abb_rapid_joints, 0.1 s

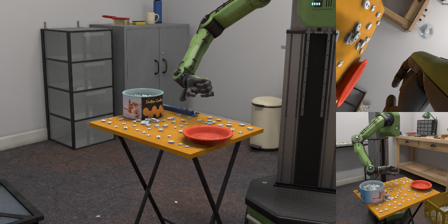R joints -37 55 77 62 -44, 345 -416 117, 99 2 -10, -1 100 4, 8, tips 17 30 106, 18 63 108, 6 44 74, -10 40 66. Torso joints 605. Base. Camera 1883 -45 444, -93 -29 -24, -30 95 1
MoveAbsJ [-37.5,54.7,76.6,62.2,-44.3], vmax, fine, tool0;
g_MoveTo 8.1;
Set_thumb [17.2,30.5,106.1];
Set_index [18.1,63.4,108.1];
Set_middle [6.4,43.7,73.7];
Set_ring [-9.9,40.2,65.8];
Set_torso [605.2];
Set_base [0.0,0.0,0.0];

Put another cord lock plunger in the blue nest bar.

MoveAbsJ [-38.5,57.9,78.0,58.3,-36.9], vmax, fine, tool0;
g_MoveTo 10.9;
Set_thumb [17.2,28.6,106.1];
Set_index [17.1,65.4,107.1];
Set_middle [6.4,43.7,73.9];
Set_ring [-9.9,40.2,65.9];
